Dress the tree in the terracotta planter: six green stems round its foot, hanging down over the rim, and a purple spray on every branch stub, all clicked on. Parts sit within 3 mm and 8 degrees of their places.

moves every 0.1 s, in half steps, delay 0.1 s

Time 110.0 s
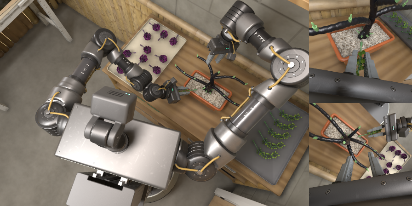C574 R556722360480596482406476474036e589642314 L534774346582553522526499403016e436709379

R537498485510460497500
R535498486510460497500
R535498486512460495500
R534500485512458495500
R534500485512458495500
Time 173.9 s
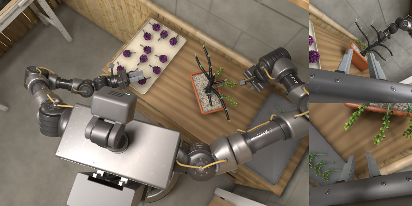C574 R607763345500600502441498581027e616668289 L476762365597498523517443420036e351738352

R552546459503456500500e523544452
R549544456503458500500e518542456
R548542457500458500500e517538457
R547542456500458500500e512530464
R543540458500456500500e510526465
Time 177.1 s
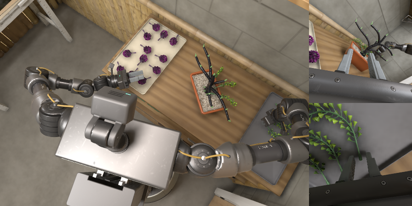C574 R642807309501600498408500460027e624697267 L476762365597498523517443420036e351738352

R500510500
hold
hold
R500498500500500500473
hold
R500500500
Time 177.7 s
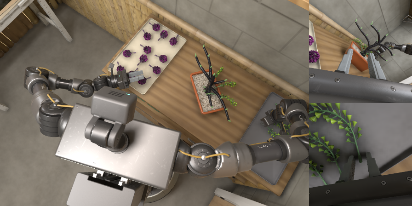C574 R642809309501600498408500460027e624698268 L476762365597498523517443420036e351738352

hold
hold
hold
R500496500
R498474501
R495450504501500502500
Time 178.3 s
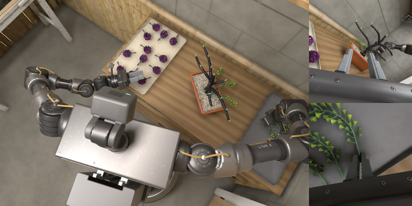C574 R642808309501600498408500460007e624698268 L476762365597498523517443420036e351738352

R479426518505504503500
R460416533508508506500
R443410547511510509500
R434408555510512512500
R430410556512514514500
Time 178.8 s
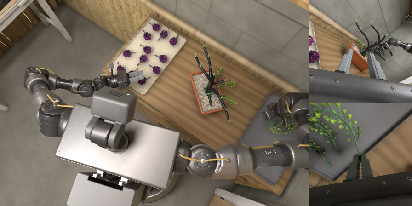C574 R634790316497600504406498465007e625691262 L476762365597497523517443420036e351738352

R427412556510516515500
R426412554510516515500e498468504
R423412554509518514500e499470508
R423412554509518514500e497472513
R420414551509520514500e496474514
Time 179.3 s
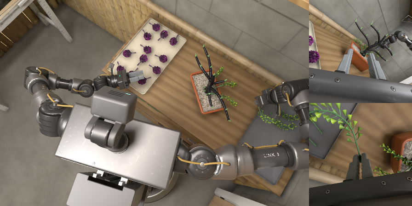C574 R616769329487598513403490478007e625684261 L476762365597498523517443420036e351738352

R420412551506520513500e497472521
R418414548506522513500e495474525
R418416548504522515500e495470528
R415416545504524515500e491470533
R415416542502524514500e491468536
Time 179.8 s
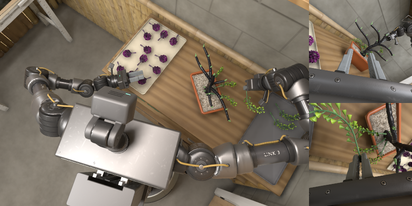C574 R597748341480596521402481494007e624678266 L476762365597498523517443420036e351738352

R411416540502526514500e490466537
R410420539500528516500e486462540
R407424536500530516500e483462543
R402428535498532517500e482462547
R399434532497534518500e479462549
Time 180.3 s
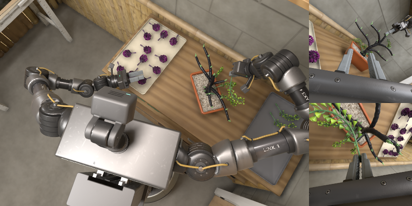C574 R575729350474593527406469516007e621669275 L476762365597498523517443420036e351738352

R394444529495538519500
R391456526497538521500
R390476521498538520500
R390496521500538521500
R393524522504538520500e470500564
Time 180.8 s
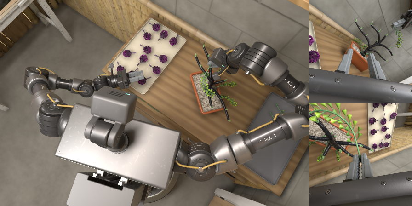C574 R550718357470589534421457544007e615662289 L476762365597498523517443420036e351738352

R394546523508536519500
R403566524511532517500
R411576528516530516500
R422588531519526513500
R429594533522524510500
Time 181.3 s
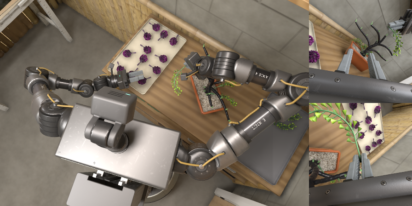C574 R526731363469581550443442558007e606666307 L476762365597498523517443420036e351738352

R437598537526524509500
R441596539529524507500e432602581
R450590540529524507500e439612564
R460578536529524507500e449616542
R475558526524524506500
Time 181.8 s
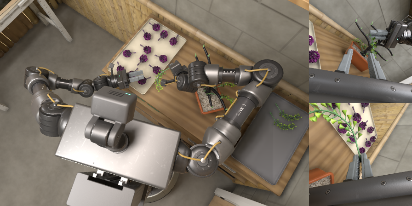C574 R511753372474566570459427554007e592688327 L476762365597498523517443420036e351738352

R489538517518520506500
R498516510509512505500
R501508504504506502500
hold
hold
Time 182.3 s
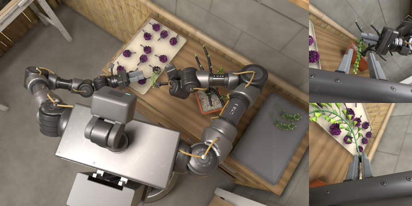C574 R508759375481557580468420550007e587703330 L476762365597498523517443420036e351738352

R502500499
hold
hold
hold
L528498505
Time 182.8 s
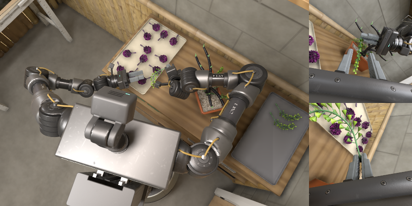C574 R508759375481557580468420550007e586703331 L476762365597498523517443420036e351738352

L554498512
L571496516
L567498514502500499500
L559498511e555516525
L549498509
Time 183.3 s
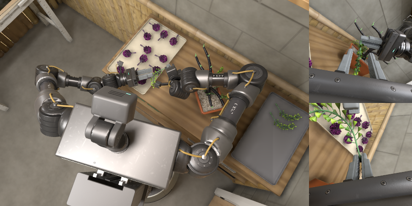C574 R509760375481557580468420550007e586702331 L489761368597497522517443419036e361743356

L539498509
L533500509
L526498507
L522498505
L513500503
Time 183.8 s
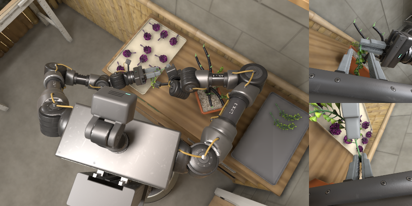C574 R509759375481557580468420550007e586702331 L498761370597497522516443419036e370745360

hold
hold
L500498500500500500493
hold
L500500500
L499500498500500500493
